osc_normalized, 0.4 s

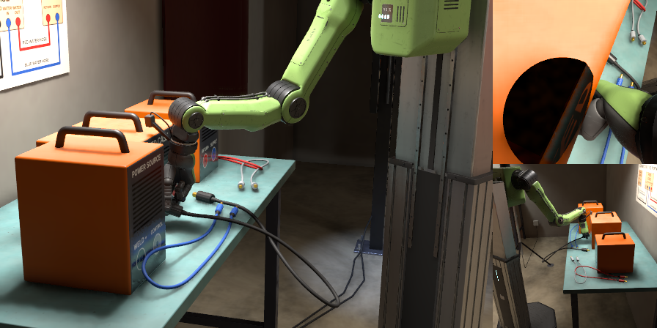R 565 -285 56, 58 14 -80, -68 -46 -57, 10, tips -4 35 120, 23 54 122, 7 67 126, -10 43 55. Base. Camera 1431 1017 588, -63 -73 -27, -76 65 1

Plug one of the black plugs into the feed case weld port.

[0.002, -0.007, -0.003, -0.004, 0.001, 0.001, 1.00, 0.000, 0.000, 0.000, 0.000, 0.000, 0.000, 0.000, 0.000, 0.000, 0.000, 0.000, 0.000, 0.000, 0.000, 0.000]
